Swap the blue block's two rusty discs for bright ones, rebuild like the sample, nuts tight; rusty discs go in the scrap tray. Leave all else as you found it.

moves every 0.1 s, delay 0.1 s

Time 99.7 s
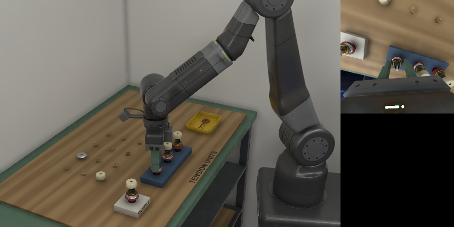C527 R494680523500600500506500600037e560556518

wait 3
R501493500500500500497
R501485500500500500497
R501475500
R500470500
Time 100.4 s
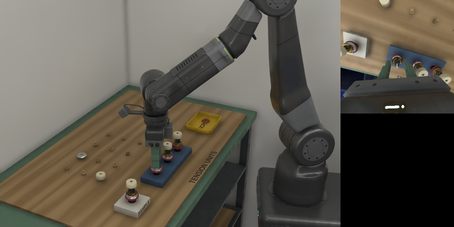C527 R494675523500600500506500600036e562555519

R495477500
R487489500500501500500
R472496499
R461499499500501500500
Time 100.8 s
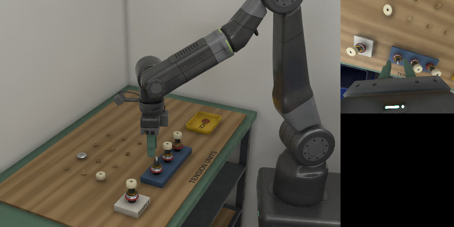C527 R490667523500600500507500600034e566554520

R456501499500501500500
R456503499500502500500
R456512498
R457521498500501501500
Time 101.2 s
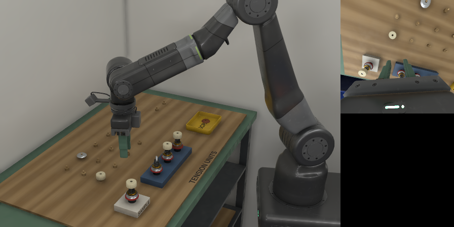C527 R470668522500600500509500600034e551560518

R462529499
R470531499
R484523499
R495513500
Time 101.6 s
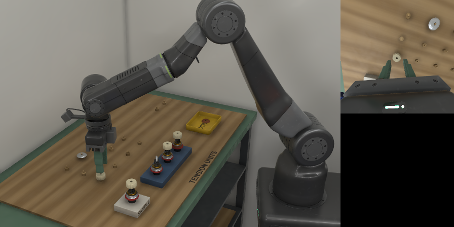C527 R454682521500600500510500600034e532572516

hold
R501501501
R501500500500501500500
hold
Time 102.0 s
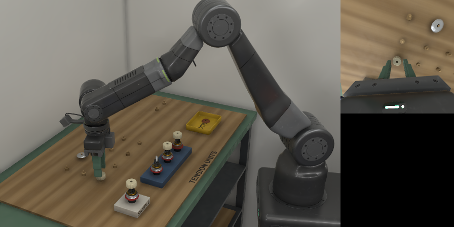C527 R454683522500600500510500599034e531572516

R501499500
hold
R501503501
R501508501
R501510500
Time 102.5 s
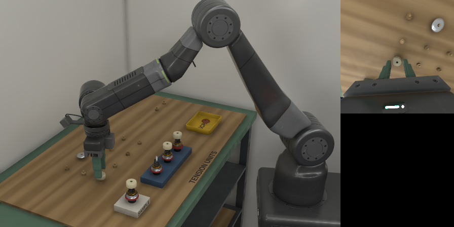C527 R454685522500600500511500599034e530573516

R501509500
R501506500
hold
hold
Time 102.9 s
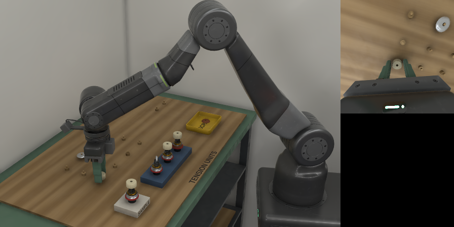C527 R454688522500600500511500599034e529574516

R502499500500500500479
hold
hold
hold
hold
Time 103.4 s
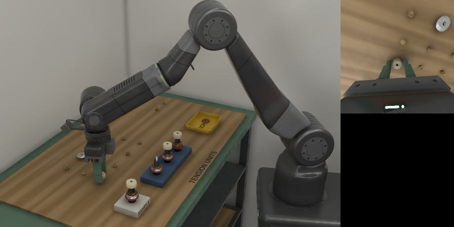C527 R455688522500600500511500599026e529574515

hold
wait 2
R500493501
R501484501500499500500
R506472501
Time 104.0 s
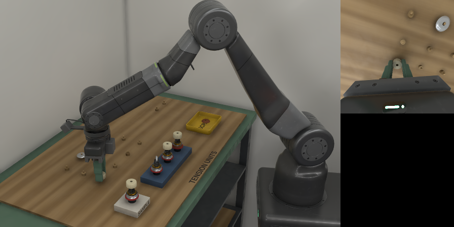C527 R454686522500600500511500599024e530573516

R514464501
R527462501500499500500
R539467501500498500500
R546480502500498500500
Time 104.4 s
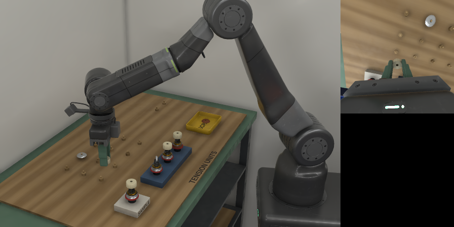C527 R460673522500600500509500600024e540566517

R547492502500498500500
R546498502500498500500
R545499502500498499500
R540500502500498499500
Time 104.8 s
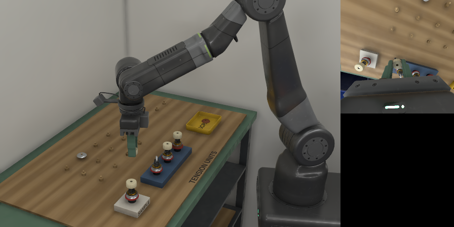C527 R480668523499600500506500600024e557557518

R532500501
R519502500500499500500
R507504500
R501503500
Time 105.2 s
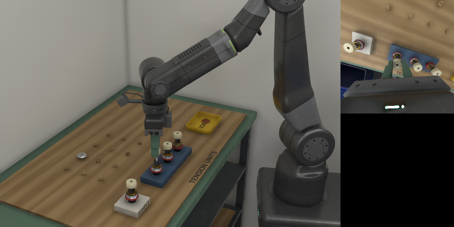C527 R494668523500600500504500600024e567553520

hold
hold
R501501500
R501502501
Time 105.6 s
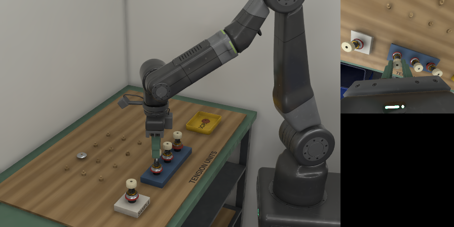C527 R494669523500600500504500600024e567553520

R501504501
R500504500
R500504500
R501504500
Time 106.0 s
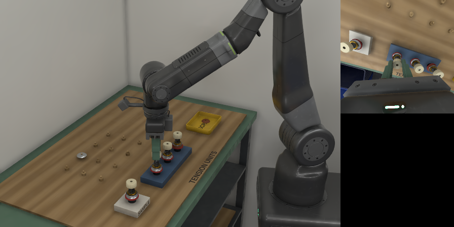C527 R494671523500600500504500600024e566554519

R501504500
R501502500500502500500
R501501501500511500500
R501501501500523500500
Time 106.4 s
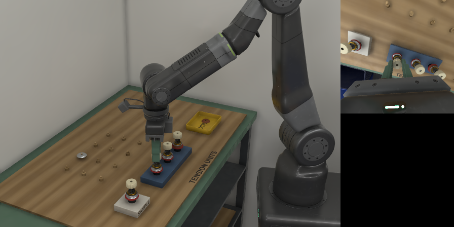C527 R494672523500600500511500599024e565554519

R501501501500539500500
R501501501500552500500
R501501501500558500500
R501501500500559500500
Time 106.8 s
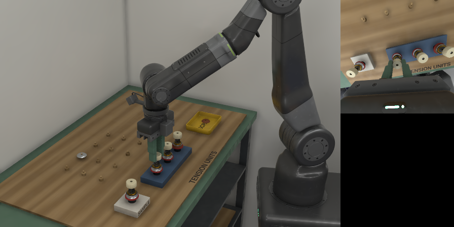C527 R494672523500600500573500568024e565554519

R501501500500560500500
R501501500500560500500
R501501500500559500500
R501500501500559500500
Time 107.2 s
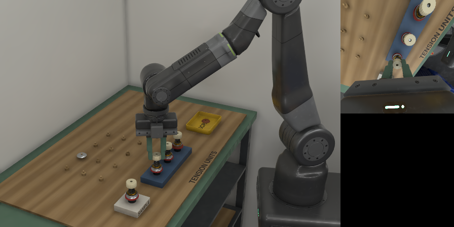C527 R494672523500600500600500497024e565554519

R501500501500559500500
R501500500500559500500
R500500500500559499500
R500500500500559499500
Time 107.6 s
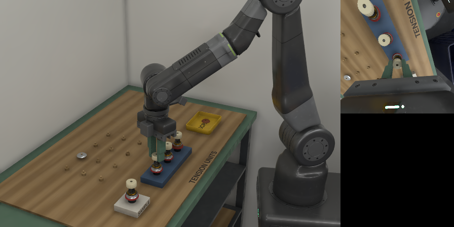C527 R494672523500600500560500420024e565554519

R500500500500559500500
R500500500500559500500
R500500501500559500500
R500500501500559500500
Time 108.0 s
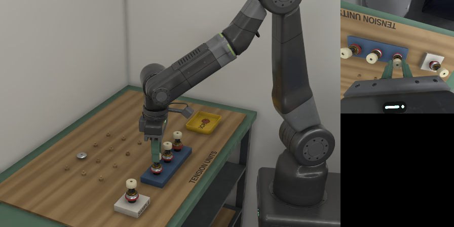C527 R494672523500600500464500407024e565554519

R500500501500559500500
R500500501500559500500
R500500501500558500500
R500500501500558500500
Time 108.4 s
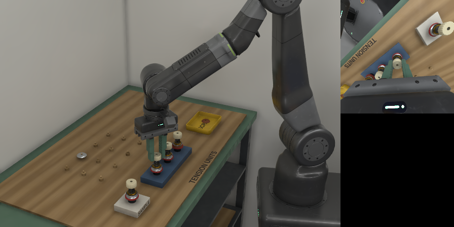C527 R494672523499600500405499469024e565554519

R500500501500559499500
R500500501500559499500
R501500501500559500500
R501500501500558500500
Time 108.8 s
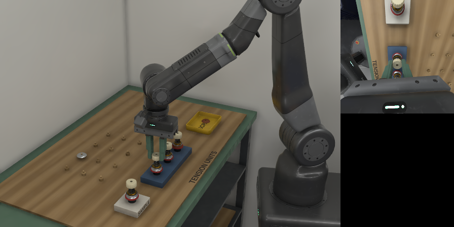C527 R494672523499600500416500555024e565554519

R501500501500551500500
R501500501500540500500
R501500501500523500500
hold
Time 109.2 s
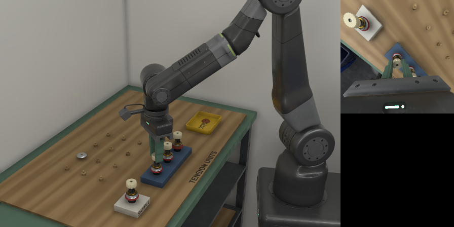C527 R494672523499600500461500592024e565554519

hold
R501500501500500500500
R501500501500498500510
R501500501500489500508
R501500501500476500500
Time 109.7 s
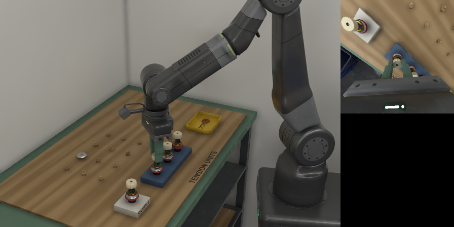C527 R494672523499600500461500592024e565554519

R501500501500460500500
R500500500500447500500
R500499500500442500500
R501499500500441500500
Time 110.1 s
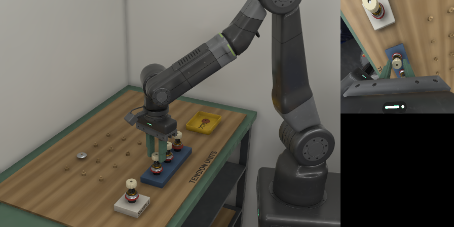C527 R494673523500600500418500558032e565554519

R501499500500441500500
R501500500500441500500
R501500500500441500500
R501500500500441500500
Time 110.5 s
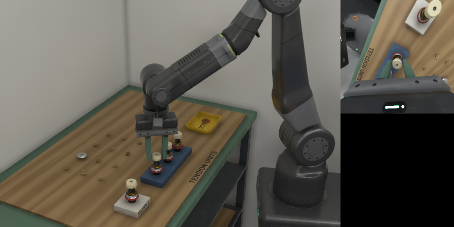C527 R494673523500600500404500472032e565554519

R500499500500441500500
R500499500500442500500
R501499500500442500500
R501500501500441500500
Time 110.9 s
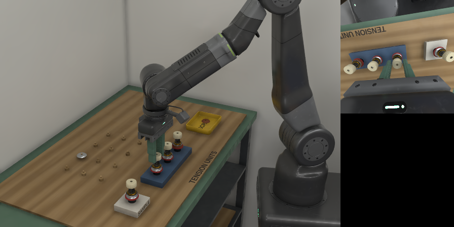C527 R494672523500600500461500408032e565554519

R501500501500441500500
R501500500500441500500
R501499500500441500500
R501499500500441500500
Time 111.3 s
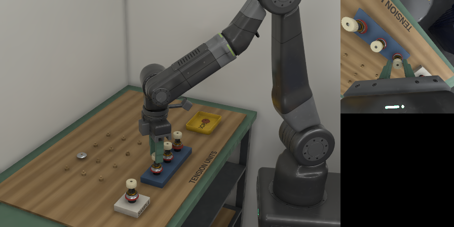C527 R494673523500600500548500412032e565554519

R500499500500441500500
R500500500500441500500
R501500500500441500500
R501499500500441500500
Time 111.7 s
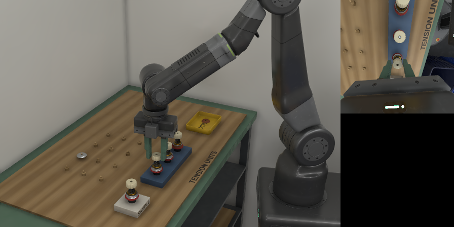C527 R494673523500600500599500483032e565554519

R501499500500442500500
R501499501499443500500
R501500501499449500500
R500500500500461501481
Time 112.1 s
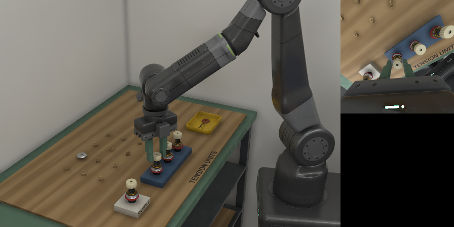C527 R494672523500600500569500572032e565554519

R501499500500488501500
R501499500500516500500
R501500500500538500500
R500500500500552500500
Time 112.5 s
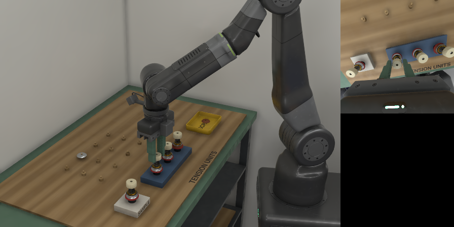C527 R494672523500600500561500580032e565554519

R501500500500558500500
R501500500500559500500
R501500500500559500500
R500500500500559500500
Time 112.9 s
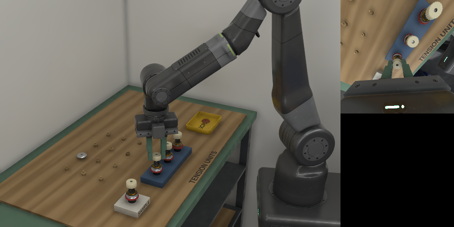C527 R494672523500600500600500508025e565554519

R500500500500559500500
R500500500500559500500
R500500500500559500500
R500500500500559500500
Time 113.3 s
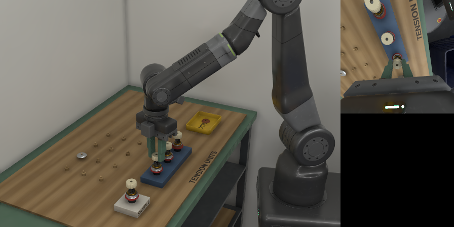C527 R494672523500600500569500427025e565554519

R500500500500558500500
R500500500500558500500
R500500500500559500500
R500500501500559500500
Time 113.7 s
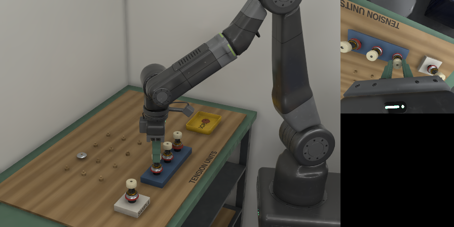C527 R494672523500600500487500401025e565554519

R500500501500559500500
R500500501500559500500
R500500501500559500500
R500500501500559500500
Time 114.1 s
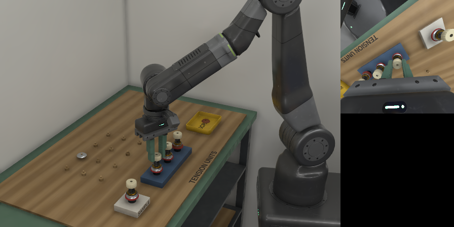C527 R494673523500600500409500458025e565554519

R500500501500559500500
R500500501500559500500
R501500501500559500500
R501500501500558500500
